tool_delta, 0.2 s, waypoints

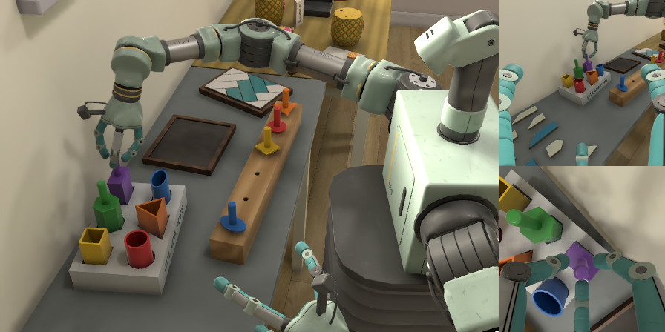R -317 769 973, -28 94 -20, -10 17 98, 33, tips 0 -25 146, 21 11 146, -20 12 146. L 10 642 498, -59 14 79, 72 -35 60, 142, tips 0 82 147, 71 -41 147, -71 -41 147. Base. Camera 943, -1 64 77, 100 2 0

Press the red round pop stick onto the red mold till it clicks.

R492504459499501500504t500499500i501501500m498501501 L500499500 B500500500
